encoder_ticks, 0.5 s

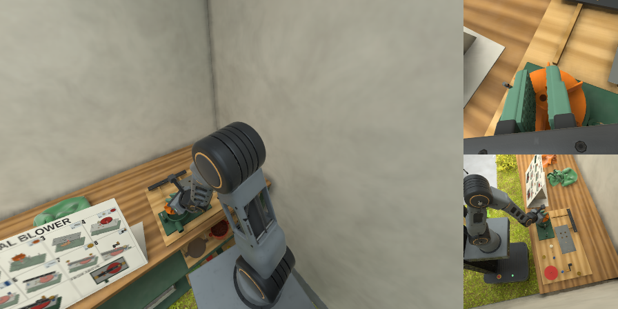R joints -15 17 143 150 40 13, 449 169 148, 67 51 -54, 60 -80 -2, 15. Torso joints 523. Base. Camera 12 125 737, 64 -37 -67, -50 -87 0
1874,2243,3678,3754,2498,2197,15,523,0,0,2048

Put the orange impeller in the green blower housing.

1879,2272,3686,3778,2560,2151,0,523,0,0,2048
